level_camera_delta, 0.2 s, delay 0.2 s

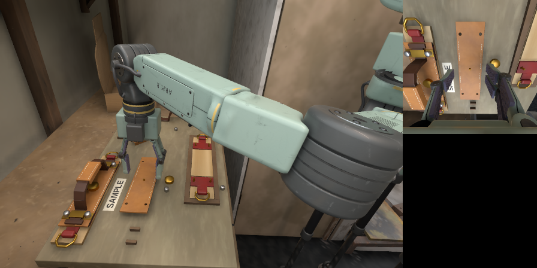R -118 364 410, -1 100 -7, 100 1 -1, 66. Base. Camera 436, 3 53 84, 100 -6 0

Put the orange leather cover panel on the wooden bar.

R500505500500499499500
